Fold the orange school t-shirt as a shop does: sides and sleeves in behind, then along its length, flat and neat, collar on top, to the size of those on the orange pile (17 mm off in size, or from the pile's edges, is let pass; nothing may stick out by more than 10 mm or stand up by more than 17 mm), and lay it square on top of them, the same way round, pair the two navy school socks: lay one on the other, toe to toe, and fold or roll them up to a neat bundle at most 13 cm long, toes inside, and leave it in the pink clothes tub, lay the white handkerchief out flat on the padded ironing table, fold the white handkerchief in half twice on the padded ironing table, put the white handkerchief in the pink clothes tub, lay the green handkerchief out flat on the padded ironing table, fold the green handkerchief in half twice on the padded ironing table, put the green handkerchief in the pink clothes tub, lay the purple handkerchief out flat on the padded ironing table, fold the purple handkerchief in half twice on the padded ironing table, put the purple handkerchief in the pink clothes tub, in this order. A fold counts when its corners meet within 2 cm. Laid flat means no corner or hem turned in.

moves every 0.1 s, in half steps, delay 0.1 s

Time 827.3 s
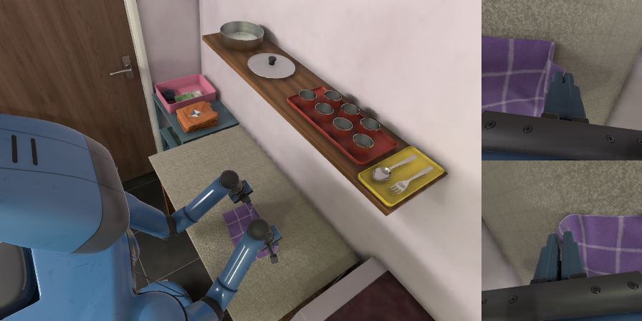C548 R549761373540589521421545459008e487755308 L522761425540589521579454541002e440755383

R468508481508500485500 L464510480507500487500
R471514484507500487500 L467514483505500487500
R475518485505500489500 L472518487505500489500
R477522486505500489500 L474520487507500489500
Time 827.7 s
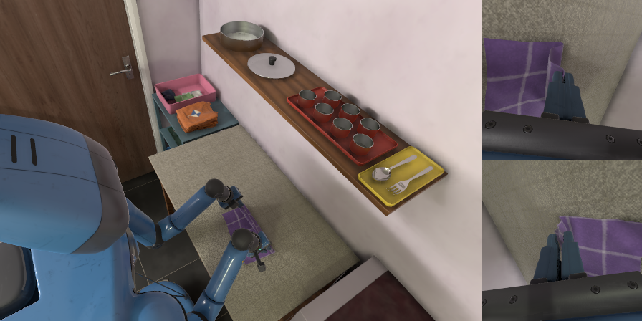C548 R541763369549583526426556462008e478760298 L514763420550583526573444539002e426760376

R477522486505500489500 L474520487507500489500
R475520485505500489500 L472520487505500489500
R477520486507500489500 L475520485505500489500
R480522489506500491500 L478522488506500491500
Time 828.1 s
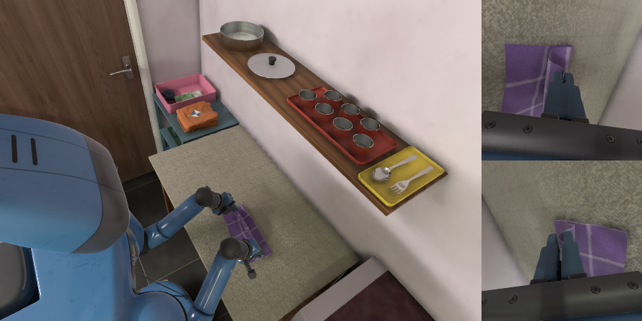C548 R536768366556577529432563464008e471762288 L509768418556577529569437536002e414763370

R484522490504500493500 L480522491504500493500
R484522492504500493500 L482522491504500493500
R485520492504500493500 L484522492504500493500
R491512494501500494500 L491512496503500495500
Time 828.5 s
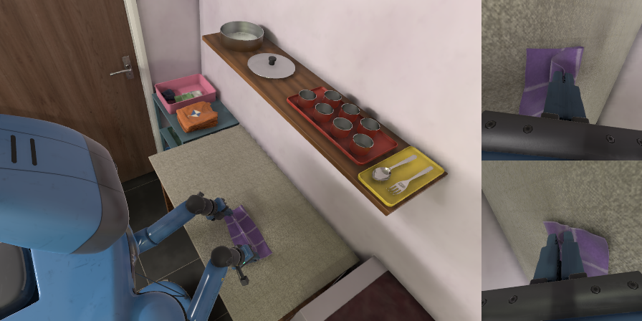C548 R532773364561572532436569466009e466763279 L504773415561573532564431534002e403763365

hold
L500500500
hold
R500500500
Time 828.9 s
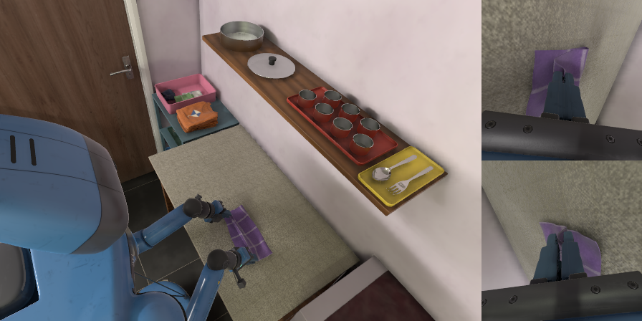C548 R531775363563571533438571467009e465763276 L503774414563571533563429533002e399763363

hold
R505490503499500504500 L509490506499500504500
R516478510496502507500 L521478516496500507500
R523472514496502509500 L528472519496500509500
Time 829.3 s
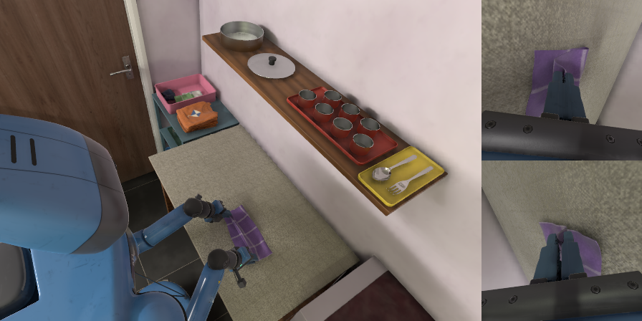C548 R531774364562571533437570467009e466763277 L504774415562571532563430533002e401763364

R525472515496502509500 L528472519496500509500
R523470514494502509500 L528470519496502509500
R521468514494502509500 L527468517496502509500
R523472514495502511500 L527472517495500511500
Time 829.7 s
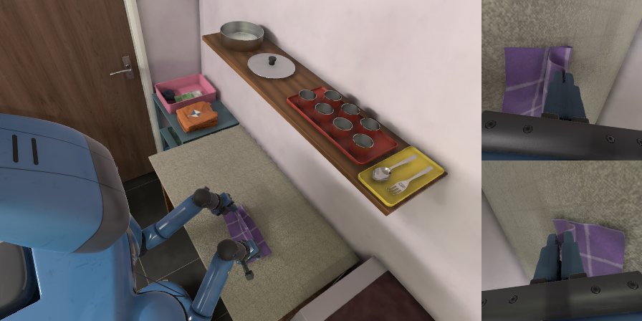C548 R536768367557577529432564465009e471762288 L510767419557577529568436535002e415763371

R525480515495500513500 L529480518493500513500
R525484515493500513500 L530482520493500513500
R525484515493500513500 L530484520494500515500
R525482515493500513500 L531482518494500515500
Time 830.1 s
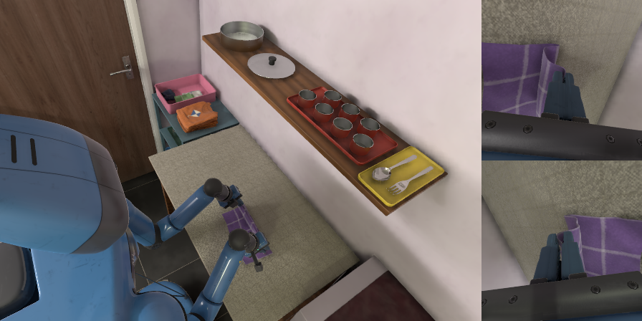C548 R542763371550583525426556463008e479759299 L516762423550583525574444537002e429760378

R525482515493500513500 L529482518495500513500
R525486515495502513500 L529486518495500513500
R524490512495500513500 L529492518493500513500
R522494512495500511500 L529494518493500511500
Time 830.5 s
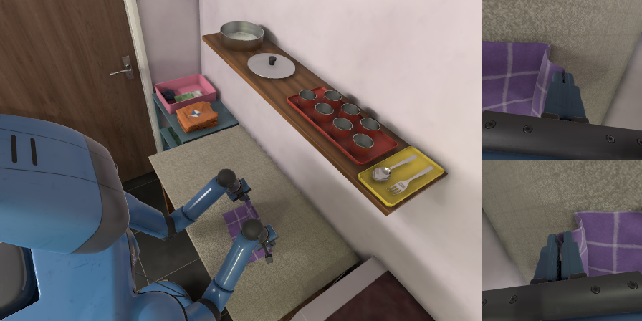C548 R548759375540589520420545460008e489753310 L524759427540590520580455540002e444752386

R520496511493500511500 L527494517495500511500
R507500504497500505500 L511500507499500506500
R489508495503500495500 L489508495503498495500
R476512488505500489500 L474514489507498489500
